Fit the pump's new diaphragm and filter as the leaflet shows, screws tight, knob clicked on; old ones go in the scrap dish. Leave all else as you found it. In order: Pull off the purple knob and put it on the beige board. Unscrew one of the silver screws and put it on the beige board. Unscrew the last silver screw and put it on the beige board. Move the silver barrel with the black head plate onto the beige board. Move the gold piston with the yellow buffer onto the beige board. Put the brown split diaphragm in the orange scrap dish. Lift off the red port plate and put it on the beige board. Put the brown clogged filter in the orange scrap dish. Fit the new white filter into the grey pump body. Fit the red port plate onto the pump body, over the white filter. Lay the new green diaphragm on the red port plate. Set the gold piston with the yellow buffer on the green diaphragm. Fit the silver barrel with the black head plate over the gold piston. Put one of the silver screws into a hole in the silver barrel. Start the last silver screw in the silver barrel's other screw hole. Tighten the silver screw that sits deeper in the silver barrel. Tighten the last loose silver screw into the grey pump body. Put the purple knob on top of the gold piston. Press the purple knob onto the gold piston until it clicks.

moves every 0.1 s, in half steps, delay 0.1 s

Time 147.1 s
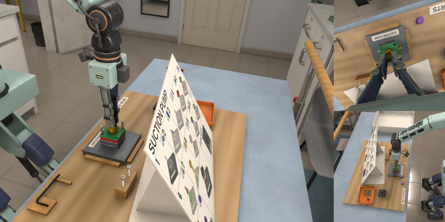C533 R468616410500600500528500596013e396500432

R500506500500500500540
R500504500500500500540
R500504500502500501540
R498500499500500500540
R498500499500500500540
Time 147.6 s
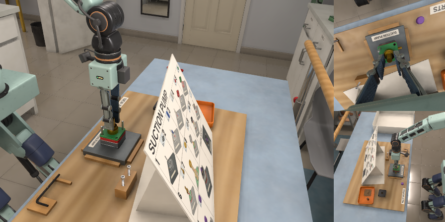C533 R468616410500600500528500596033e397500432

R500500500500500500527
hold
hold
hold
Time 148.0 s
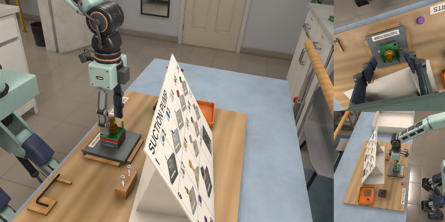C533 R468616410500600500528500596074e397500432

hold
R500488500
R500470500
R505456511
R512452528
